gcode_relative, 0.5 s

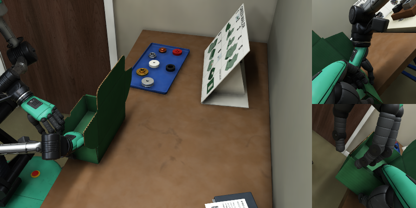R 505 -126 800, -1 13 -99, -2 99 13, 4, tips 15 44 123, 20 63 125, 4 62 123, -12 61 121, -28 62 109. L 427 -119 870, 26 -8 -96, -92 28 -27, 32, tips 15 -24 124, 21 -69 126, 4 -72 127, -13 -70 121, -28 -72 110. Base. Camera 952 -808 1656, -18 75 -64, 97 23 0

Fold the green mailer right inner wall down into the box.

T1 G91 G1 X0.2 Y0.0 Z0.4 A0.0 B0.0 C0.0 S0.0
T1 M100 (thumb) -0.1 0.9 -0.5
T1 M100 (middle) -0.2 -1.0 0.0
T1 M100 (ring) 0.8 -1.0 -0.2
T1 M100 (little) 0.4 -0.4 0.1
T2 G91 G1 X2.5 Y87.1 Z35.7 A1.2 B4.1 C-1.7 S30.9
T2 M100 (middle) 0.8 14.9 -5.3
M100 (base) 0.4 0.0 0.0
